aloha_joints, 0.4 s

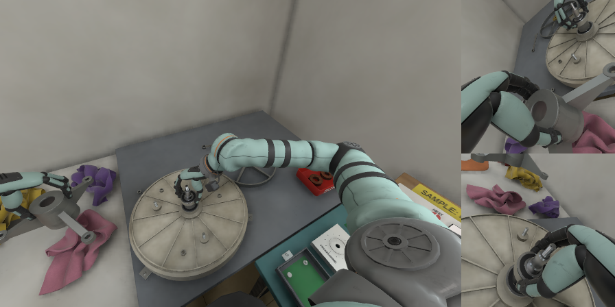R joints 51 60 -49 123 83 -66 58, 423 -98 113, -16 23 -96, 82 58 0, 39, tips 13 12 104, 20 63 106, 6 65 105. L joints 58 65 -38 106 113 -81 11, 492 187 192, 0 0 -100, -50 87 0, 52, tips 13 -6 104, 21 -71 106, 5 -71 105. Torso joints 276. Base. Head -30 38. Camera 116 -41 560, 62 -39 -68, -49 -87 5
[1.006, 1.126, -0.663, 1.853, 1.980, -1.405, 0.194, 0.65, 0.013, -0.006, 0.104, 0.021, -0.071, 0.106, 0.005, -0.071, 0.105, 0.888, 1.050, -0.863, 2.144, 1.446, -1.153, 1.006, 0.49, 0.013, 0.012, 0.104, 0.020, 0.063, 0.106, 0.006, 0.065, 0.105, 0.276, 0.000, 0.000, 0.000, -0.517, 0.666]

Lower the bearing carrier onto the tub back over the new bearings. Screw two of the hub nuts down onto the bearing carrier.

[1.009, 1.127, -0.663, 1.854, 1.982, -1.407, 0.197, 0.46, 0.016, -0.045, 0.094, 0.019, -0.051, 0.103, 0.005, -0.052, 0.100, 0.886, 1.051, -0.864, 2.144, 1.447, -1.153, 1.004, 0.55, 0.012, 0.009, 0.105, 0.020, 0.066, 0.106, 0.006, 0.068, 0.105, 0.276, 0.000, 0.000, 0.000, -0.519, 0.665]
